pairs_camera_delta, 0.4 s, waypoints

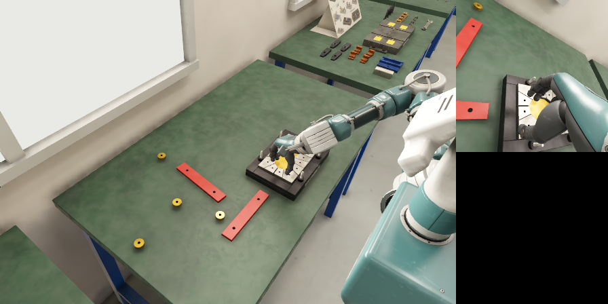R 173 40 1039, -4 72 70, -46 -63 62, 53, tips 15 13 124, 24 81 126, 7 81 125, -10 40 66, -22 40 59. Base. Camera 1696, 2 -72 -69

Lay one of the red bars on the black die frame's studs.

position x=-108 y=+117 z=-42 rotation rx=+1.3 ry=-17.0 rz=-17.7 grip=+1 thumb thumb_x=+0 thumb_y=+0 thumb_z=+0 index index_x=+0 index_y=+0 index_z=+0 middle middle_x=+0 middle_y=+0 middle_z=+0 ring ring_x=+0 ring_y=+0 ring_z=-1 little little_x=+0 little_y=+0 little_z=+0 | base forward=+0 left=+0 turn_left=+0.0
